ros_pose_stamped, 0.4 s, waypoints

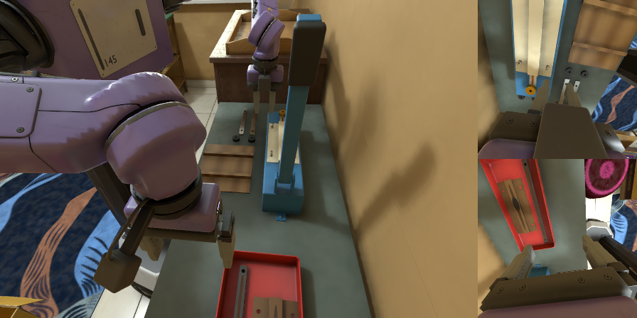R 482 -327 196, 0 0 -100, -96 -29 0, 94. L 416 172 132, 1 -1 -100, -96 -29 -1, 32. Base. Camera 624 -451 524, -32 67 -67, 92 40 -4
right_pose: {position: {x: 0.4817, y: -0.3273, z: 0.1962}, orientation: {x: 0.803, y: -0.596, z: -0.001, w: 0.001}}
right_gripper: {position: 0.0940}
left_pose: {position: {x: 0.4161, y: 0.1724, z: 0.1323}, orientation: {x: 0.803, y: -0.596, z: 0.005, w: 0.000}}
left_gripper: {position: 0.0324}
base: {forward: 0.0000, left: 0.0000, turn_left: 0.000}

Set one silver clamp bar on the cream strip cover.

right_pose: {position: {x: 0.4816, y: -0.3278, z: 0.1960}, orientation: {x: 0.803, y: -0.596, z: 0.000, w: 0.001}}
left_pose: {position: {x: 0.3065, y: 0.2617, z: 0.0520}, orientation: {x: 0.802, y: -0.597, z: -0.001, w: 0.000}}
left_gripper: {position: 0.0304}
